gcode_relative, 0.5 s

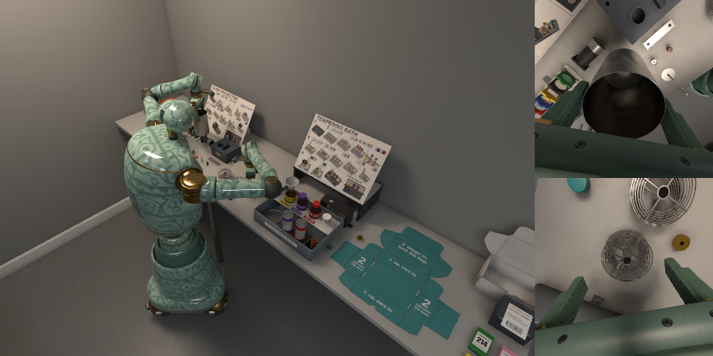R 431 -85 890, 1 -1 -100, 55 84 0, 98. L 359 401 1070, 0 1 -100, -63 -77 0, 86. Base. Camera -144 -1205 2008, 39 65 -65, 86 -51 0

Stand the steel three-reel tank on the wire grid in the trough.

T1 G91 G1 X1.8 Y2.6 Z-9.5 A0.2 B0.4 C0.4 S98.5
T2 G91 G1 X0.0 Y0.0 Z0.0 A0.0 B0.0 C0.0 S79.1
